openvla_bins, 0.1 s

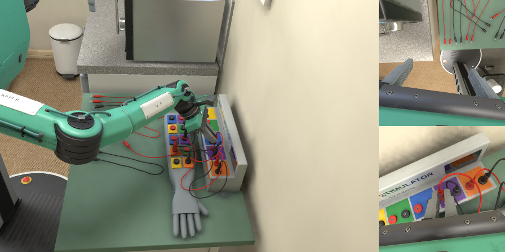R 79 39 1167, 58 66 48, -15 66 -74, 11. L -318 -436 1212, -10 74 67, -12 66 -74, 110. Camera 931, 10 -74 -67

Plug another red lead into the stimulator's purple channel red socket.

128 128 128 128 128 128 0 128 128 128 128 128 128 255
